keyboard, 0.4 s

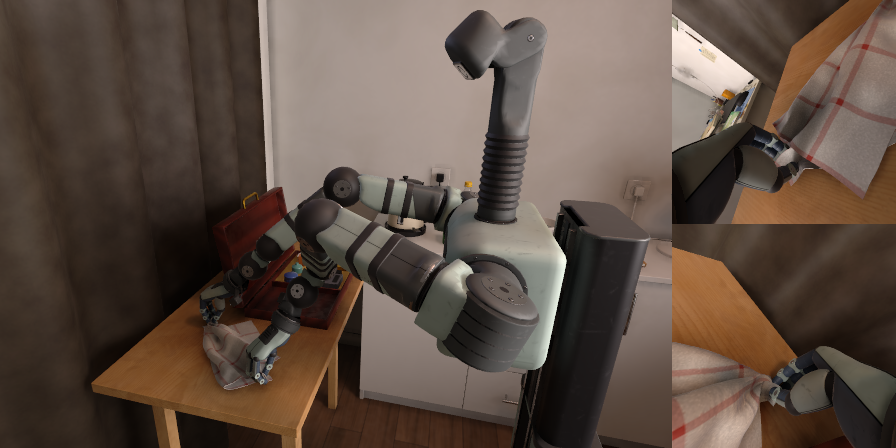R -315 608 940, -13 99 3, -96 -13 23, 0, tips 13 35 103, 18 47 105, 3 46 104, -10 42 102. L -154 625 755, 0 100 -1, 81 1 59, 1, tips 14 -35 102, 18 -48 104, 4 -49 104, -11 -47 102. Base. Camera 637, 0 34 94, 100 -1 0

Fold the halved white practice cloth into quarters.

L> r1 s3 e2 l1 x1 thumb 0 -1 0 ring 0 1 0
